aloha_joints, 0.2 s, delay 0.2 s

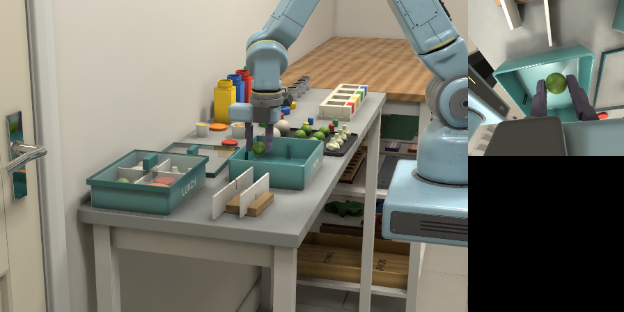R joints -17 25 5 124 -13 37 -74, 439 146 84, -1 0 -100, 100 -2 -1, 30. Torso joints 521. Base. Camera 54 1686 516, 27 -92 -28, -96 -28 0
[-0.288, 0.440, 0.096, 2.160, -0.228, 0.640, -1.287, 0.42, 0.521, 0.000, 0.000, 0.000]

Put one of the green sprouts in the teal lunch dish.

[-0.286, 0.455, 0.095, 2.163, -0.223, 0.616, -1.280, 0.42, 0.521, 0.000, 0.000, 0.000]
